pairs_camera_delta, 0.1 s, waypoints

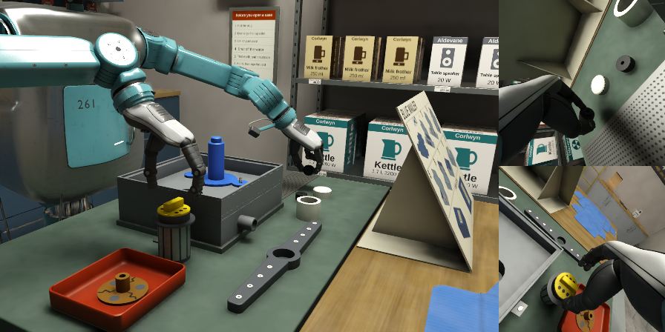R -126 32 692, -3 96 27, 89 15 -44, 68, tips 15 5 124, 23 88 126, 6 88 125. L 157 7 1109, 15 79 59, -89 -15 44, 13, tips 16 -27 124, 15 -65 125, 7 -44 66. Base. Camera 348, 3 -96 -26

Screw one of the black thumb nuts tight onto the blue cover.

R: position x=+0 y=+0 z=+0 rotation rx=+0.0 ry=-0.8 rz=-0.2 thumb thumb_x=+0 thumb_y=+0 thumb_z=+0 index index_x=+0 index_y=+0 index_z=+0 middle middle_x=+0 middle_y=+0 middle_z=+0 | L: position x=+20 y=+10 z=+5 rotation rx=+11.1 ry=+2.4 rz=-5.6 grip=-13 thumb thumb_x=+1 thumb_y=-4 thumb_z=-1 index index_x=+0 index_y=+4 index_z=-1 middle middle_x=+0 middle_y=+0 middle_z=+0 | base forward=+0 left=+0 turn_left=+0.0
